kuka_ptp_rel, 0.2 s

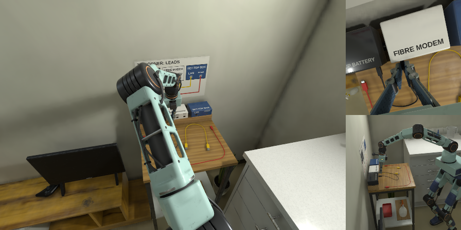R joints 4 57 -42 75 46 54 -33, 610 -305 86, 16 -7 -98, -36 -93 1, 10. Torso joints 350. Base. Camera -8 88 698, 65 -43 -63, -55 -84 0

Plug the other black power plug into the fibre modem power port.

PTP_REL {A1 0.11, A2 0.18, A3 -0.02, A4 -0.34, A5 -0.11, A6 0.38, A7 0.19}
GRIP(28.0)
